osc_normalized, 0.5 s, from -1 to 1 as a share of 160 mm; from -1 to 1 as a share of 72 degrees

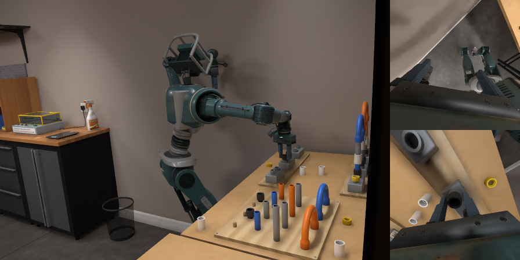R 416 -324 67, 0 -1 -100, -29 96 -1, 39. L 302 270 412, 0 -1 -100, -27 -96 1, 110. Base. Camera -539 -1703 585, 32 92 -21, 94 -34 -8

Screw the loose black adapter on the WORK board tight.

[0.004, 0.000, -0.001, 0.001, 0.000, 0.031, 1.00, 0.000, 0.000, 0.000, 0.000, 0.000, 0.000, -1.00, 0.000, 0.000, 0.000]
